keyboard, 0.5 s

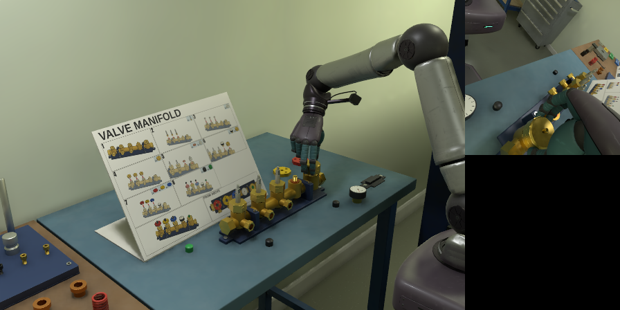R 204 544 1226, 1 100 0, -39 0 -92, 40, tips 15 17 124, 24 72 125, 6 72 125, -10 43 56, -22 42 51. Base. Camera 632, 0 38 92, 100 1 0

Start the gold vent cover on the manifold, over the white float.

> e55 x14
